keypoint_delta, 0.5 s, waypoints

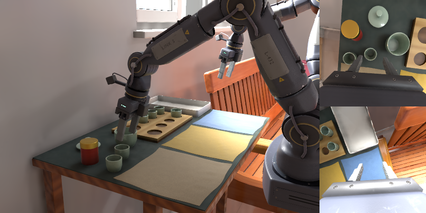R 291 228 1362, -19 97 17, 69 1 72, 58. L -100 327 888, -25 96 13, 44 0 90, 62. Base. Camera 411, 0 27 96, 100 0 0

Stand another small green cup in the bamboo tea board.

R500500500 L496502494500499499500499499
